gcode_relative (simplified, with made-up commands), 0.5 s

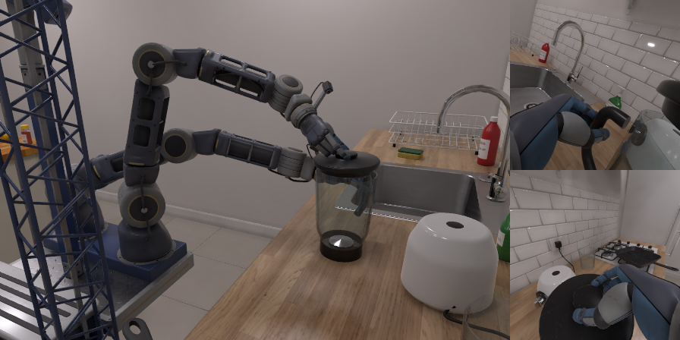R 320 -650 255, 19 -72 -67, -97 -26 0, 30, tips 13 10 105, 14 67 105, 5 38 53, -8 36 47. L 427 -692 139, -53 -81 -26, -84 54 0, 6, tips 12 -28 105, 17 -46 105, 3 -48 105, -11 -51 102. Camera -488 -830 491, 85 43 -32, 44 -90 -2

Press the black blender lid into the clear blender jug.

T1 G91 G1 X0.5 Y-1.2 Z0.6 A0.0 B0.0 C0.0 S14.4
T2 G91 G1 X0.0 Y0.0 Z0.0 A0.0 B0.0 C0.0 S0.0
